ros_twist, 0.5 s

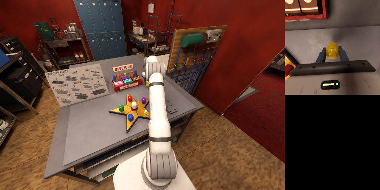R 694 -285 963, 1 0 -100, 1 -100 0, 40. Base. Camera -2 114 1529, 66 -32 -68, -44 -90 0

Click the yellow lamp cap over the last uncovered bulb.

twist: {linear: {x: -0.187, y: 0.113, z: 0.056}, angular: {x: 0.00, y: 0.00, z: 0.00}}
gripper: {position: 0.030}
cmd_vel: {linear: {x: 0.000, y: 0.000}, angular: {z: 0.000}}
